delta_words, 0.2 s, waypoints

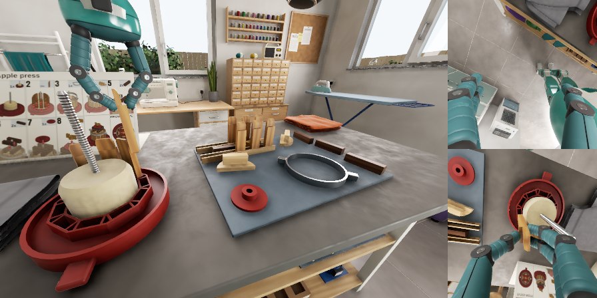R -176 37 267, -6 100 -4, -81 -7 -58, 8, tips 0 -11 145, 12 14 146, -12 14 146. L -402 -111 -232, 0 100 0, 74 0 67, 126, tips 0 75 145, 12 -74 147, -12 -74 147. Base. Head -42 26. Camera 1070, 0 44 90, 100 0 0

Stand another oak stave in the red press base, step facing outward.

R down 40 tipaway 0 close 8t500520490i500485494m500484493 B500500500 E500500
